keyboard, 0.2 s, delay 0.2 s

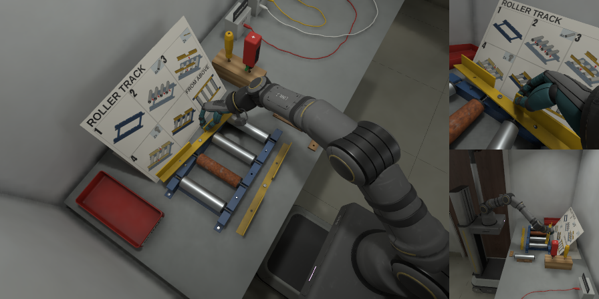R -58 714 347, -31 87 -37, -87 -10 49, 0, tips 15 35 104, 19 47 105, 5 42 105. Base. Camera 813, 0 94 35, 100 0 0

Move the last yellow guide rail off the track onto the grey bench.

> d19 s12 q1 j1
